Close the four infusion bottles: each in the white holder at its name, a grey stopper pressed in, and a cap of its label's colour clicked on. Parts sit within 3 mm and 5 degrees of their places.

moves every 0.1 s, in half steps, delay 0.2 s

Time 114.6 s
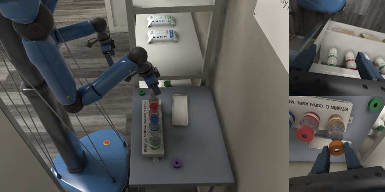C547 R508709449531595510468501595036e423685413 L448723524515599501494500600094e360668510

hold
hold
R498504502
R498510502
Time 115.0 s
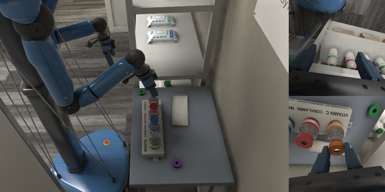C547 R506711449530595511467500594036e420685412 L448723524515599501494500600094e360668510

R500512500
R500510500
R500508500
R500506500
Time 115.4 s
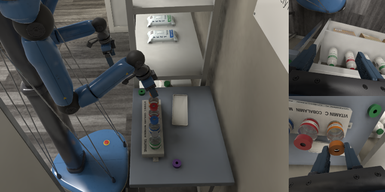C547 R506713449530595511467500594036e420685412 L448723524515599501494500600094e360668510

hold
hold
hold
R500506500
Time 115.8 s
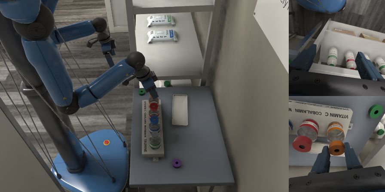C547 R506714449530595511467500594036e419685412 L448723524515599501494500600094e360668510

R500512500
R500516500
R500520500
R500524500498500502500
R502528500499500504500
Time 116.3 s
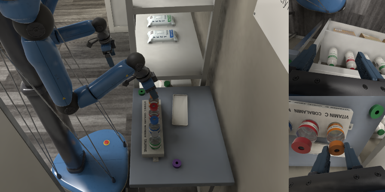C547 R506715449531594511467500594036e419685411 L448723524515599501495500600094e360668510

R502530500
hold
R500520500
R498508498500500502500
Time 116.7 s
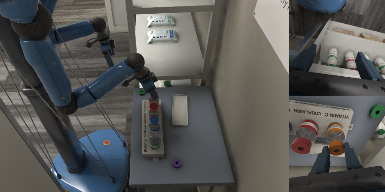C547 R506716449532594511467500595036e419685411 L447723524515599501495500600094e360668510

R498500500
R500494500
R500492500
hold
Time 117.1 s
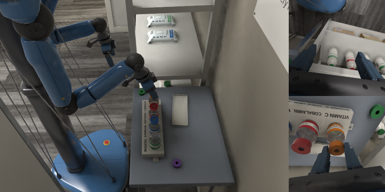C547 R506716449531594511467500595036e419685411 L448723524515599501494500600094e360668510

hold
hold
hold
R500504500
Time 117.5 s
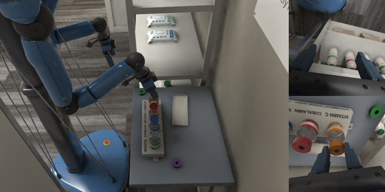C547 R506715449531595511467500595036e419685411 L448723524515599501494500600094e360668510

R500508500500498500513
hold
R498502500500500500500
hold
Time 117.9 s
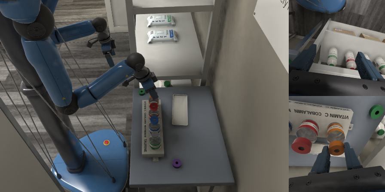C547 R506716449531595511467500594036e418685411 L448723524515599501494500600094e360668510

R500496500
R500478502
R499460506500498500500
R494456515498492502500
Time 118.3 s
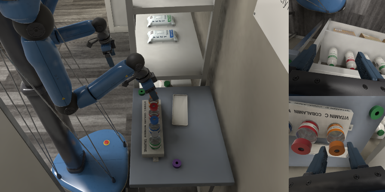C547 R506715449531595511467500594049e419685411 L448723524515599501494500600094e360668510

R488462526498484502500
R484480539498478502500
R479498550498474502500
R474516555499470504500
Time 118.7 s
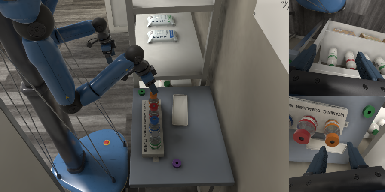C547 R504707452529595512461500592049e422685413 L448723524515599501494500600094e360668510

R472526557499466504500
R470536555499466504500
R468544555498468502503
R468556553498468502500
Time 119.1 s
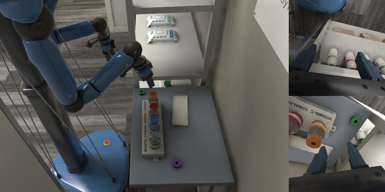C547 R499709464524596516441501581049e423685414 L448723524515599501494500600094e360668510

R469566549498470502500
R477570536500478502500
R485568522500486502500
R491554509
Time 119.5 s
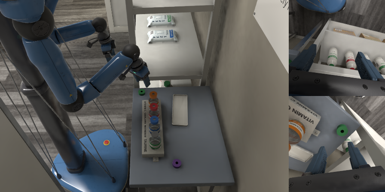C547 R492722476517597519424501565052e422685414 L448723524515599501494500600094e360668510

R496536503500498500500
R500518500
hold
hold
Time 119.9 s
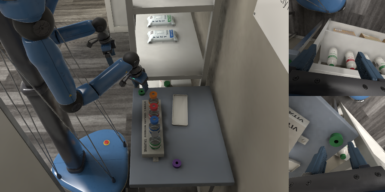C547 R490734479515597520419500559052e421685414 L448723524515599501494500600094e360668510

hold
R500516500
R500532500
R498532500
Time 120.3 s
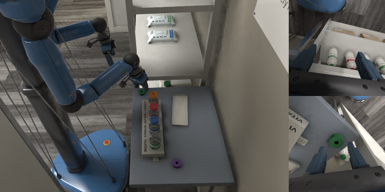C547 R490736479515597520419500559052e421685414 L448723524515599501494500600094e360668510

R498522498
R500512498
hold
hold
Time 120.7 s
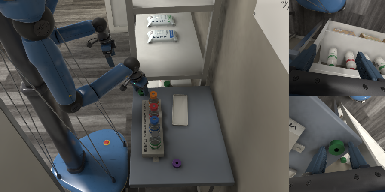C547 R490741479515597520419500559052e421685413 L448723524515599501494500600094e360668510

R500498500500500500460
R500498500500500500460
R500500500500500500460
hold
R500500500500500500460
hold
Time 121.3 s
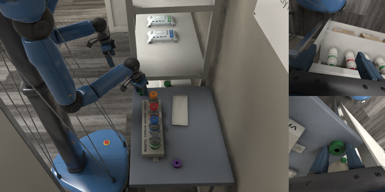C547 R490741479515597520419500559036e421685413 L448723524515599501494500600094e360668510

R500494500
R500474500
R500450500
R499426496
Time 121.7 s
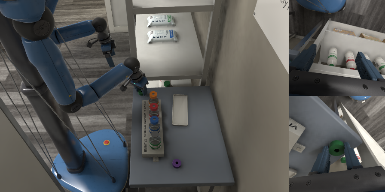C547 R490739479515597521419500559036e421685413 L448723524515599501494500600094e360668510

R502408490500502500500
R506408473500508500500
R509416452500512502500
R514434431500516502500
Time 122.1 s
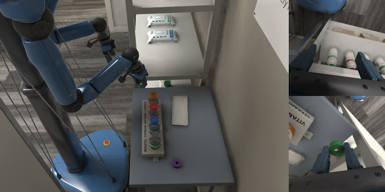C547 R490720476516597520421500561036e422685414 L448723524515599501494500600094e360668510

R517452414498520500500
R520470402498522500500
R521482396500524500500
R521486396500526500500
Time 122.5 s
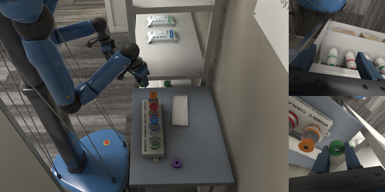C547 R494709458518597518430500572036e420685412 L448723524515599501495500600094e360668509

R521488396498526500500
R521490396498524500500
R521494396498524500500
R520496394498526500500
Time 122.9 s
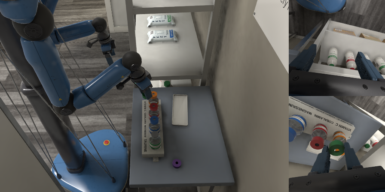C547 R498706438521597515443499582036e417685411 L448723524515599501494500600094e360668509

R522498391498526498500
R520504394498524498500
R519510396498524500500
R518514404498524500500
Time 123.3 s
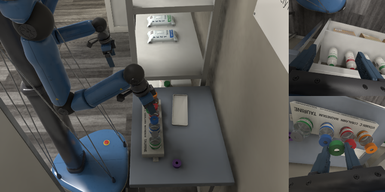C547 R503706412524597511461500592036e418685411 L448723524515599501494500600094e360668509

R517518414498520500500
R513522439498514500500
R507524465500508500500
R502516484500504500500
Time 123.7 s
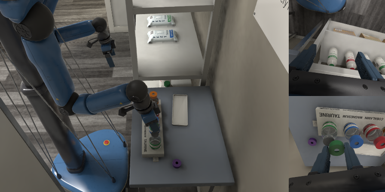C547 R506709395525597507475500597036e421685410 L448723524515599501494500600094e360668509

hold
hold
hold
R500504500
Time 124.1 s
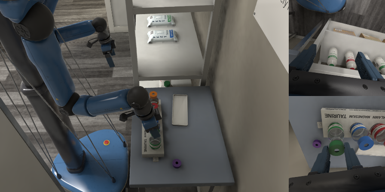C547 R507711393525597506476500597036e421685410 L448723524515599501494500600094e360668510

R498510500
R498512500
R500510500
R500508500
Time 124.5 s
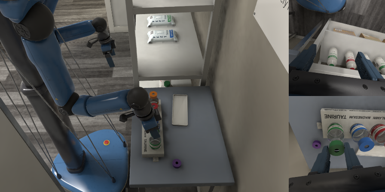C547 R506713393525597506476500597036e420685411 L448723524515599501494500600094e360668510

R500506500
hold
hold
hold
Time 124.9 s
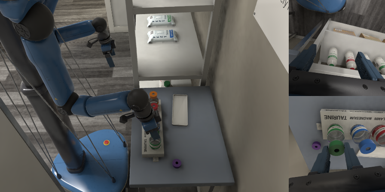C547 R506714393525597506476500597036e420685411 L448723524515599501494500600094e360668510

R500506500
R500512500
R500516500
R500520502498500502500
R500526502
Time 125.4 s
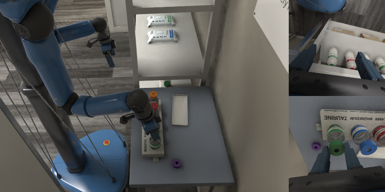C547 R506715393525597506476500597036e420685411 L448723524515599501494500600094e360668510

R500530500
R502530500
hold
R500518500
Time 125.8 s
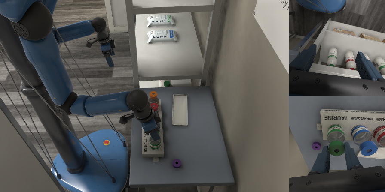C547 R506716393526596505476501597036e419685411 L447723525515599501495500600094e360668510

R498508500502500502500
R498500500
R498492500
hold
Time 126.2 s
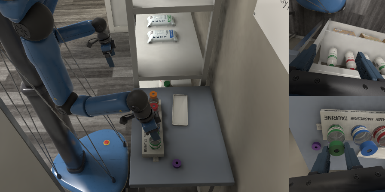C547 R506716393525597506476500597036e419685411 L448723524515599501494500600094e360668510

R500494502
hold
hold
hold
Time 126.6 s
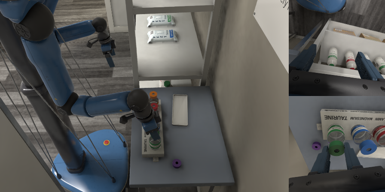C547 R506715393525597506476501597036e420685411 L448723524515599501494500600094e360668510

R500504500
R500508500500500500513
hold
hold
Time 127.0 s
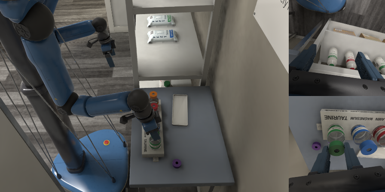C547 R507716393525597506476500597036e419685411 L448723524515599501494500600094e360668510

hold
hold
hold
R498496500
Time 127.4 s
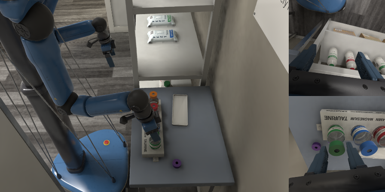C547 R506716393525597506476501597049e419685411 L448723524515599501494500600094e360668510

R496478503
R493460505500500500507
R480460515
R463470526502500500512
